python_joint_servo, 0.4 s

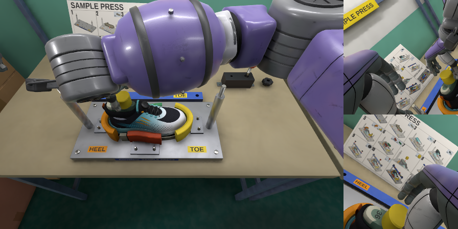R joints 116 2 -93 109 46 -96 107, 447 138 182, 10 7 -99, 99 -1 10, 58, tips 15 10 124, 21 83 125, 4 83 126, -13 84 122. L joints 132 112 -84 132 114 -54 -16, 367 313 318, 28 -20 -94, -77 54 -35, 35, tips 15 -22 125, 21 -72 125, 4 -72 125, -12 -72 122. Torso joints 423. Base. Head 0 54. Camera 162 0 494, 58 0 -81, 0 -100 0
right.servo_j([2.024, 0.034, -1.630, 1.901, 0.802, -1.681, 1.872])
right.gripper.move(0.058)
right.move_thumb(0.015, 0.010, 0.124)
right.move_index(0.021, 0.083, 0.125)
right.move_middle(0.004, 0.083, 0.126)
right.move_ring(-0.013, 0.084, 0.122)
left.servo_j([2.309, 1.958, -1.458, 2.310, 1.989, -0.936, -0.274])
left.gripper.move(0.035)
left.move_thumb(0.015, -0.022, 0.125)
left.move_index(0.021, -0.072, 0.125)
left.move_middle(0.004, -0.072, 0.125)
left.move_ring(-0.012, -0.072, 0.122)
torso.move(0.423)
base.move(0.000, 0.000, 0.000)
head.move(0.000, 0.950)

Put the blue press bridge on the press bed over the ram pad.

right.servo_j([2.097, 0.083, -1.540, 1.784, 0.907, -1.621, 1.701])
right.move_ring(-0.013, 0.083, 0.122)
left.servo_j([2.309, 1.956, -1.457, 2.309, 1.988, -0.936, -0.272])
left.gripper.move(0.036)
